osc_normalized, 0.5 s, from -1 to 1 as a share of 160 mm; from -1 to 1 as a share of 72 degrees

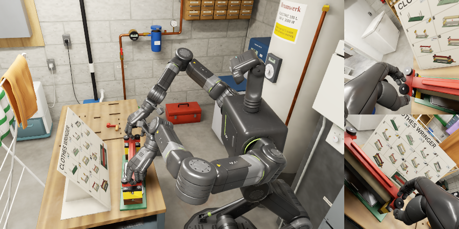R 489 -148 156, 0 0 -100, 96 27 0, 30, tips 15 24 125, 24 69 125, 6 70 125, -10 40 66, -22 39 59. L 483 120 155, 0 -1 -100, -78 -63 0, 31, tips 15 -24 125, 24 -70 126, 7 -69 125, -10 -41 65, -21 -39 59. Base. Camera 443 807 881, -10 -84 -54, -99 10 3

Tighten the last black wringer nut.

[-0.001, 0.002, -0.011, -0.003, -0.001, 0.554, 0.39, -0.001, 0.014, 0.000, 0.000, 0.000, 0.000, 0.000, -0.006, 0.000, 0.000, 0.000, 0.000, 0.000, 0.000, 0.000, -0.003, 0.000, -0.014, 0.002, -0.004, 0.555, 0.38, 0.000, -0.014, -0.003, 0.000, 0.013, -0.003, 0.000, 0.000, 0.000, 0.000, 0.000, 0.000, 0.000, 0.000, 0.000, 0.000, 0.000, 0.000]
